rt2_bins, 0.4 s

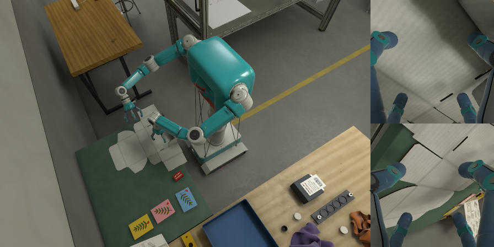R 589 -164 69, 0 68 -74, 2 74 68, 80, tips 0 -46 123, 46 0 123, 0 47 123, -47 0 123. L 487 42 47, 0 0 -100, -100 1 0, 100, tips 0 57 123, 57 0 123, 0 -56 123, -57 0 123. Base. Camera 593 815 1396, -18 -48 -86, -87 49 -9

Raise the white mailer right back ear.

0 128 126 113 151 128 128 94 128 128 128 128 128 128 128 128 128 128 128 128 127 128 102 128 128 128 52 128 128 128 128 128 128 128 128 128 128 128 128 128 128 128
